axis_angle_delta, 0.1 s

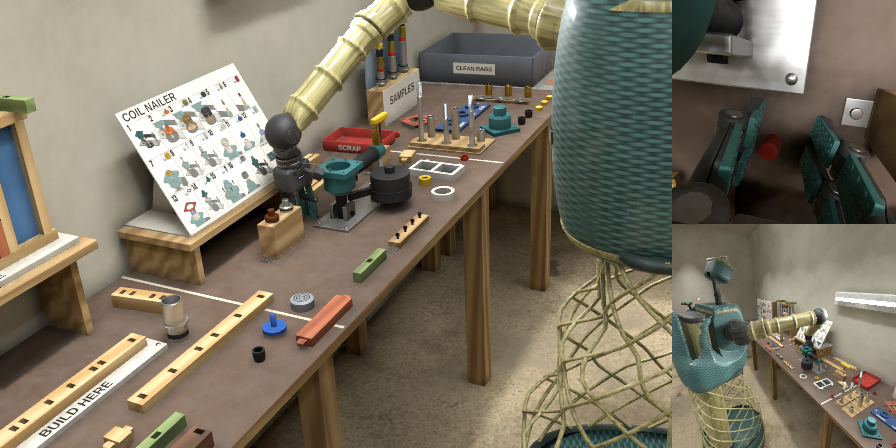R 780 -297 23, -5 -14 -99, 50 85 -14, 44. Base. Camera 275 1486 845, 21 -88 -42, -98 -19 -9

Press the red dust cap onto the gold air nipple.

position: -0.1 0.0 -0.2; rotation: -0.76 0.51 0.41 0.1
